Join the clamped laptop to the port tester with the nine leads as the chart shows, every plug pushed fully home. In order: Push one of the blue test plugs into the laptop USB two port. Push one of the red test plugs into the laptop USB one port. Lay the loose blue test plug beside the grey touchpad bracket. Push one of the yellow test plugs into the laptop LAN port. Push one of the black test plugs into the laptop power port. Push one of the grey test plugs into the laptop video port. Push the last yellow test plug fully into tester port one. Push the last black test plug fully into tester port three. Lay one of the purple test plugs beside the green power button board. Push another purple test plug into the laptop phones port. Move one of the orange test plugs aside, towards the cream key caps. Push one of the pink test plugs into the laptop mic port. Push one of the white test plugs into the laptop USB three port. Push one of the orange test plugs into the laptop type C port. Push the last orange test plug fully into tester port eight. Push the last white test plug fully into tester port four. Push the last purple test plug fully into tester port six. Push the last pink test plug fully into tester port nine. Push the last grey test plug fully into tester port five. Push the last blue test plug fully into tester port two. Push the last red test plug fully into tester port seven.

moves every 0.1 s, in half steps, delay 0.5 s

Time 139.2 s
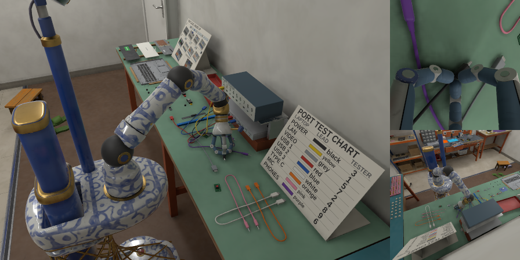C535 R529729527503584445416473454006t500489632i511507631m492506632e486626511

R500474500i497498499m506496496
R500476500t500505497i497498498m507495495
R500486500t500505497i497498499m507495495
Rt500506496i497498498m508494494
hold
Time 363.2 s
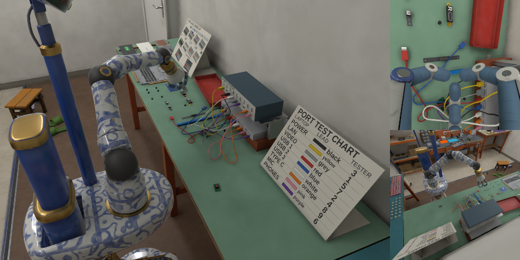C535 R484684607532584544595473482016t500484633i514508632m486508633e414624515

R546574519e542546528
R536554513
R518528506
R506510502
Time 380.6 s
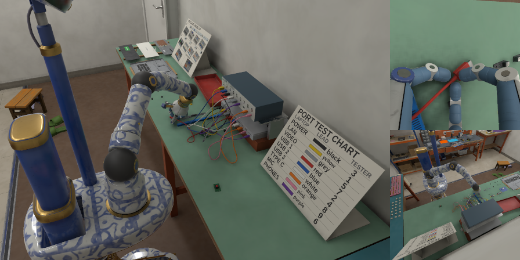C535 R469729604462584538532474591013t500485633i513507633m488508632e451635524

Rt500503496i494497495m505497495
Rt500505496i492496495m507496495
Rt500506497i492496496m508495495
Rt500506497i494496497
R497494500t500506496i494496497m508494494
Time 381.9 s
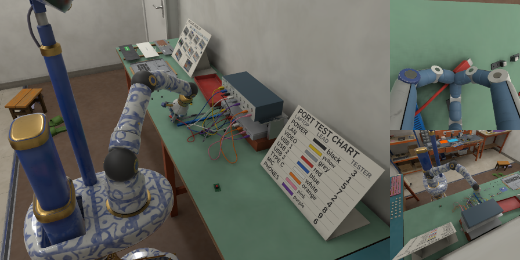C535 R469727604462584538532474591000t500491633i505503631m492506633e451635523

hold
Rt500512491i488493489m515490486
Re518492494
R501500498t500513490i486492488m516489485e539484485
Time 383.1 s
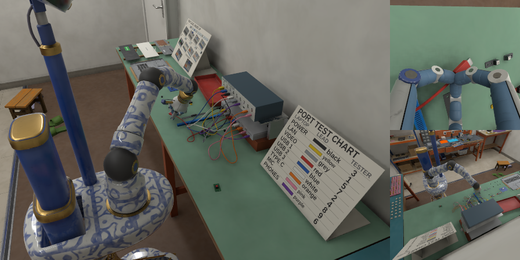C535 R469723604462584538532474591000t500492633i505503631m492506634e459629519

R489444469502526501500
R488428460502534501500
R489422453502542501500t500517487i482489483m521487479
R491426450502546501500t500518485i480488480m523485476
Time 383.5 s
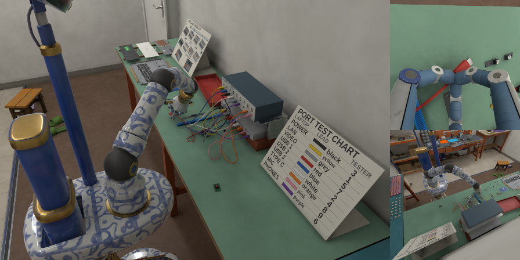C535 R469723604462584538532474591000t500492633i505503631m492506634e469629514

R493436451502548501500t500519484i479488479m523485475
R496446456500546500500t500519483i479487477m524484473
R499456459500546500500t500520482i478487476
R501462460500548500500m525484472
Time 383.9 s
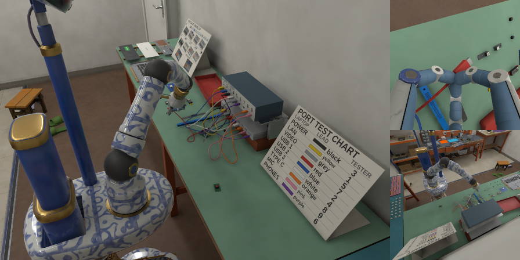C535 R467713599469583545548472584000t500492633i505503631m492506634e468616505

R501464460500548500500
R501464460500548500500
R502464461501548498500
R505466461501548498500
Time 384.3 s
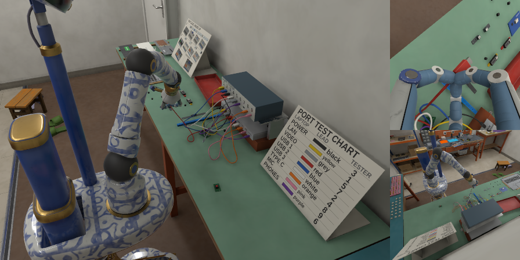C535 R466698588488582555575471560000t500492633i505504631m492506634e457601491

R509466459501548498500
R515464458500548497500
R522464456500550497500e438494472
R527464455500550497500
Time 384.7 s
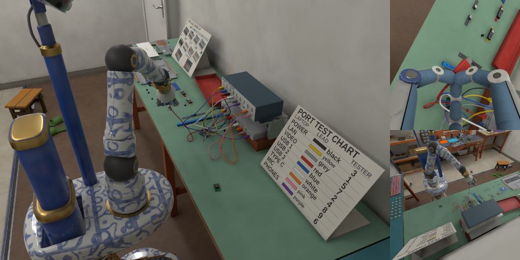C535 R467691581504582557590471534000t500492633i505504631m493506634e444594481

R535464451498550496500
R545464449499550494500
R553464448499550494500
R562464444499548494500
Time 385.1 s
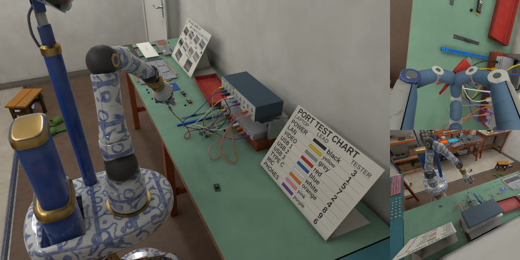C535 R470683571526581553596471498000t500492633i505504631m493506634e432591472

R569466447499546494500
R575468449498544496500e484508510
R583474458498536496500e502506520
R590480466498526496500
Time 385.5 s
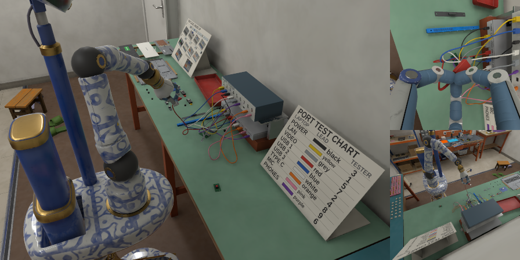C535 R478676560543580541589470465000t500492633i505504631m493506634e423590467

R594490480500516497500t500518484i480488479m523485475
R593500494500508497500t500520482i478487476m525484472
R589512506
R583522514
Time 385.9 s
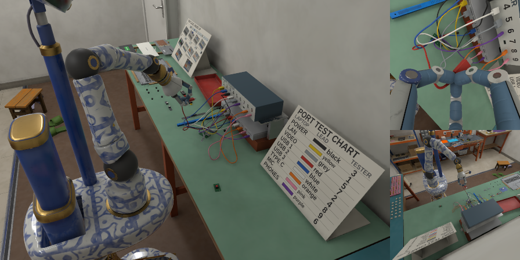C535 R492670549555580526573469439000t500492633i505504631m493506634e419591467

R576532519
R570538521
R555536520
R543530516
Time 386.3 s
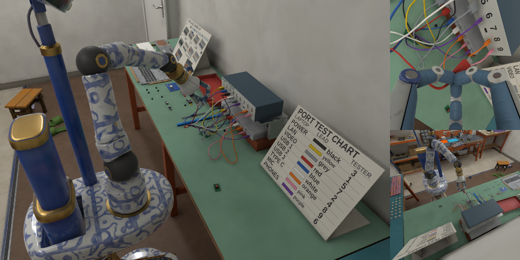C535 R512669545558579519566468432000t500492633i505504631m493506634e424592473

R525518510
R509506505
Rt500519483i478487477m524484473
Rt500516487i482489483m520486479
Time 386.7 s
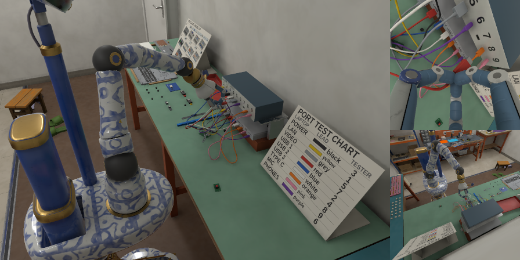C535 R527676549558579519566468432000t500492633i505504631m493506634e432596486

R502500501t500515488i483490485m519487481
R508506506502502501500
R517516511503504500500
R529524518503508500500
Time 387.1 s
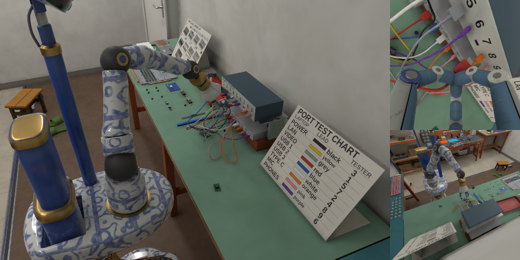C535 R531679550558579519566468432000t500492633i505504631m493506634e436598491

R537526521503508500500
R536524518504506501500t500516487i482489483m520487480
R530516513t500518485i480488481m522485477
R519506508t500519483i479487477m524484473
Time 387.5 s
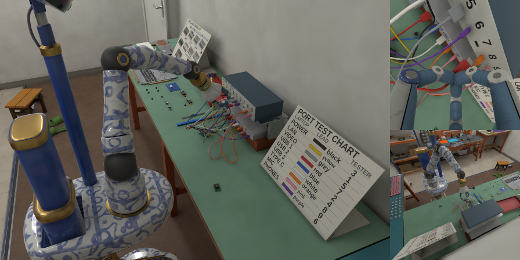C535 R532680551558579519566468432000t500492633i505503632m493506634e437599492

Rt500517486i481489482m521486478
Rt500515488i483490485m519487481
hold
hold
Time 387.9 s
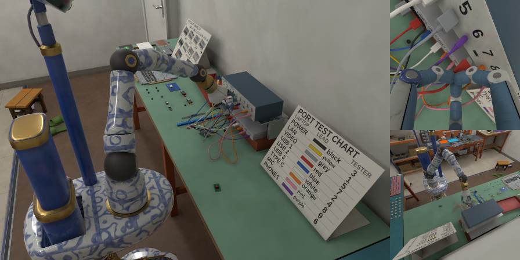C535 R540686555559579518562470428000t500492633i505503632m493506634e441604499

hold
hold
hold
hold
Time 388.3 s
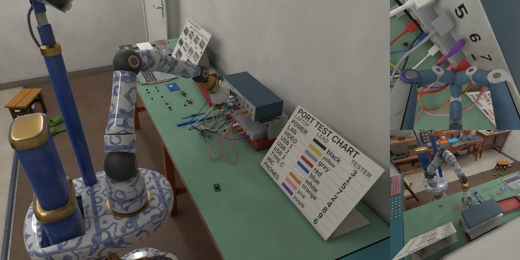C535 R541686556559579518562470428000t500492634i505503632m493506634e443605500

R503498500500500497500
R504498501501500493500
R507500501
R507500501
R510502500
R510504500
R510502500
R510500503t500516487i482489483m520487480
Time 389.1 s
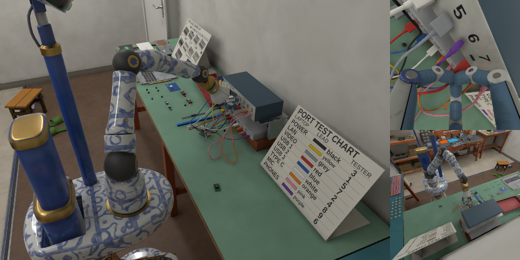C535 R542686556561577519562469428000t500492634i505503632m493506634e443605501

R512500504t500518485i480488480m522485476
R513500505t500520483i478487477m524484473
R516500505t500521482i478487476m525484472
R519500505501500498500
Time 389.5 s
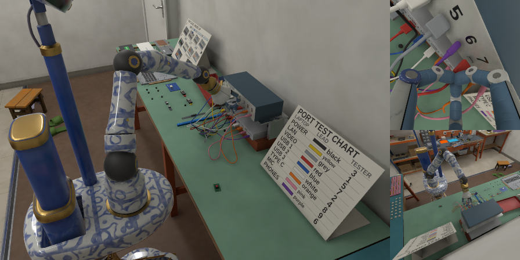C535 R544686556561577519561468428000t500492634i505503632m493506634e444606501

R521500506
R498502499500500500500
hold
hold
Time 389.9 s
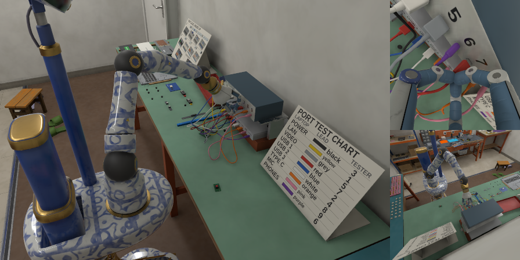C535 R544686556561577519562469428000t500492634i505503632m492506634e445606502

hold
hold
hold
R497500498
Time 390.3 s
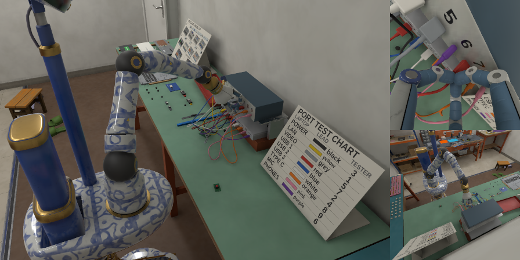C535 R545686556562576519561469428000t500492634i505504632m492506634e445606502

R494500498
hold
R494498498i477486475m525483471
hold
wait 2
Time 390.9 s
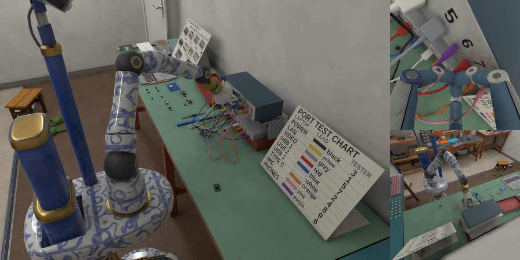C535 R545686556562577519561469428000t500493634i505504632m493507634e445606502

hold
hold
R500500500
R504500501
R509500502t500519483i478486477m524484473
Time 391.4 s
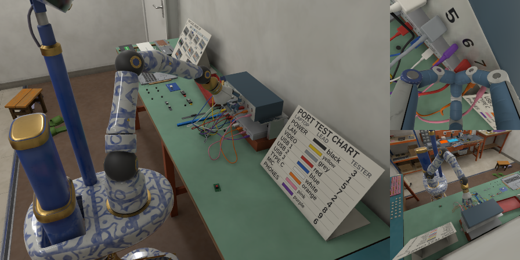C535 R545686556562577519561468428000t500493634i505504632m493507635e445606502

R512500504t500516487i481488482m521486479
R516500505t500518485i479487479m523484476
R519500508501500498500t500519483i478486476m525483472
R523500510t500520482i477486475m526483471
R502502501500500500500
R502502501
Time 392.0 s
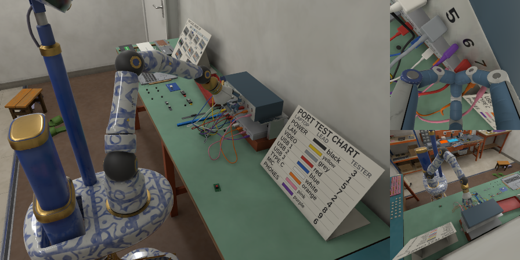C535 R545686556561577519561468428000t500493634i505504632m493506635e445606502

Rm526483470
hold
hold
hold
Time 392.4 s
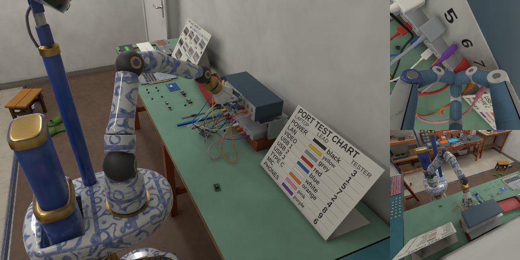C535 R545686556561577518561468428000t500493634i505504632m492506635e446607502

R502500501501500498500
R500500500
hold
Rt500519483i478486477m525484473
Rt500516487i482489483m521486479
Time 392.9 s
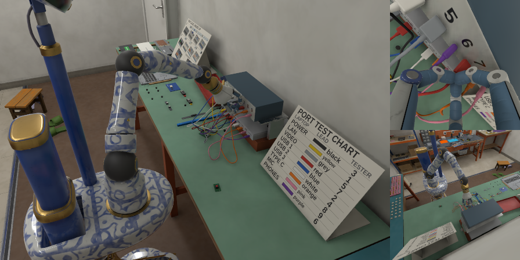C535 R545686556561577518561469427000t500493634i505504632m492506635e445606502

hold
Rt500515488i483489484m520487480
Rt500511490i488492488m515489485
Rt500501496i498498496m505495493
Rt500495499i506502500m497500498
Rt500494499i507503501m496501498
Rt500494500m495501499
Rt500495500m496501499
Rt500496501i501501500m498500500
R500498500m500500501
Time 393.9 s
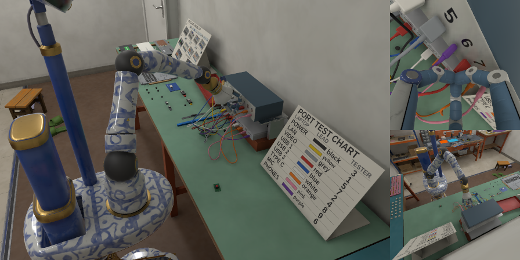C535 R545686556562576519561468427000t500493634i505504632m492506635e445606502

R496490499m501500501
R493478499t500495501i502501500m499501500
R487464497m498501500
R484456495t500499500i502501500
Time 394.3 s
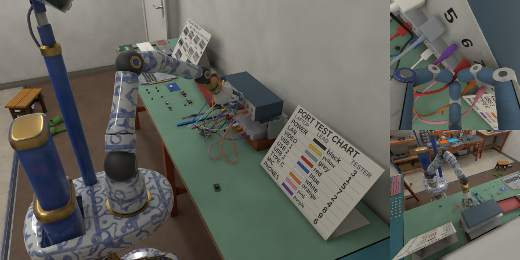C535 R545686556562576519561469427010t500487632i511506633m488507632e445606502

R484454495t500502500
R485462496
R491478498
hold
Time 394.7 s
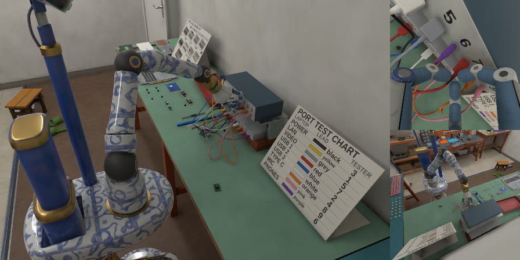C535 R545684556562576519561469427012t500484633i512507633m488507633e444605501

hold
hold
R483486492t500498500i502501500m498501500
R461472485
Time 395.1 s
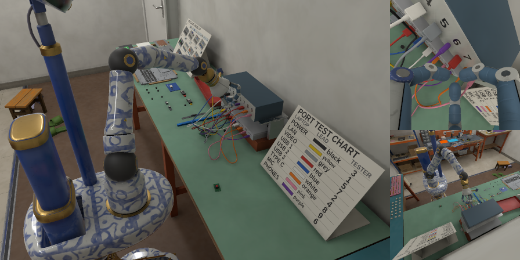C535 R542676555562576519561469427016t500483633i513508633m486508633e441602497

R438458475t500492500i507504500m493504500
R427450471t500498500i502501500m498501500
R421446468t500494500i506503500m495503500
R422446470t500499500i502501500m499501500
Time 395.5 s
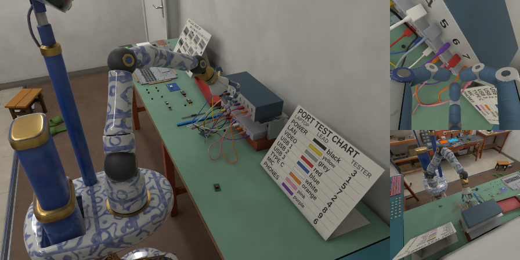C535 R541675555562576519561469427015t500484633i513508633m486508633e440602497

R436458475t500493500i506504500m494504500
R454470481t500490501i509506502m490506502
R476484489t500487505i514508508m486508508
Rt500488508i512507509m488507509
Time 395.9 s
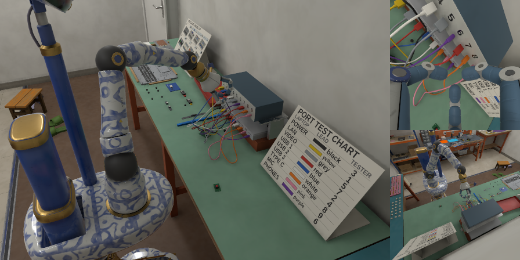C535 R530667551562576520561469427026t500479633i518510633m482510633e432596487

hold
hold
hold
Rt500498501
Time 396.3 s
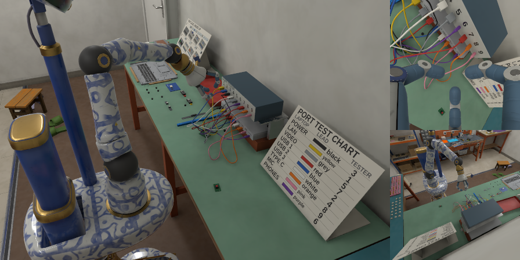C535 R516658546562576520561469428037t500473633i523513633m477513633e426591473

Rt500499500
Rt500499500
hold
hold
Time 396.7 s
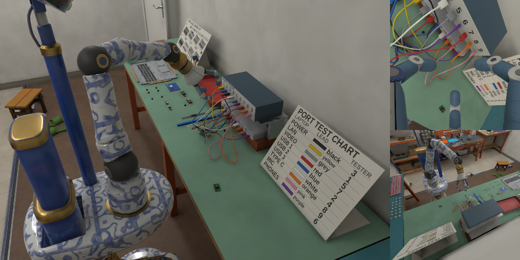C535 R515657546562576519561469427063t500461641i535520642m465520642e425591473

hold
hold
hold
hold
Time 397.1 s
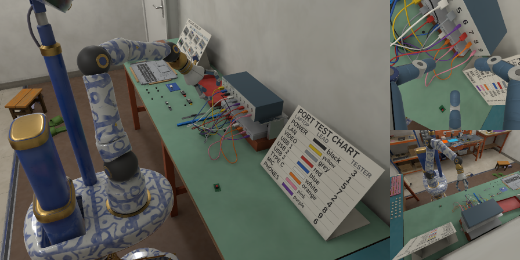C535 R515657546562576519561468427064t500460642i535520642m465520642e425591473

hold
hold
hold
hold
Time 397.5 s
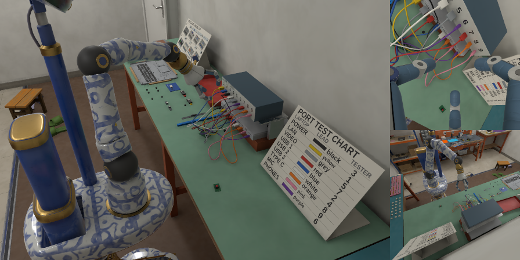C535 R515657546562576519561468427064t500460642i535520642m465520642e425591473

hold
hold
hold
hold
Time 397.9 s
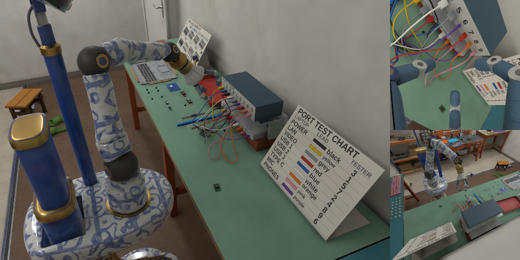C535 R515657546562576519561468427064t500460642i535520642m465520642e425591473

done
